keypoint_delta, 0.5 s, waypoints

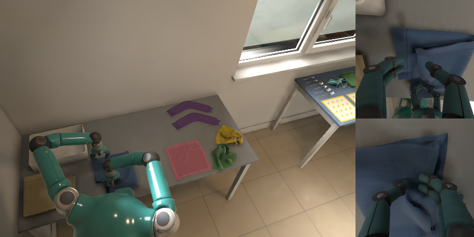R -312 1543 739, 1 100 1, -94 2 -34, 15, tips 0 -16 146, 12 16 147, -12 15 147. L -408 1457 868, -1 100 0, 94 1 34, 44, tips 0 31 146, 12 -30 147, -12 -30 147. Base. Camera 1567, 5 76 65, 100 -7 0

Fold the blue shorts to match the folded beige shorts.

R496502492503499501494499498t500501500i500499500m500505502 L500500500504500502495500499t500500500i500500500m500499500 B500500500
